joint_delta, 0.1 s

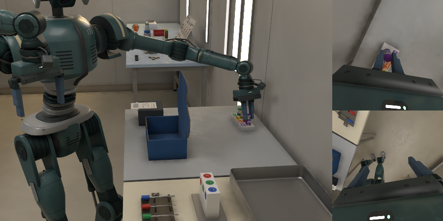R joints -17 121 30 117 -59 85 -141, 362 -317 1178, 0 0 -100, 0 -100 0, 110. L joints 59 59 -61 49 87 -70 -43, 534 548 911, 22 -12 -97, -47 -89 0, 21. Torso joints 470. Base. Camera 1187 -825 1521, -58 72 -37, 78 63 0

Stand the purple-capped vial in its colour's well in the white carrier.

L536458478446460460503494 B500500500
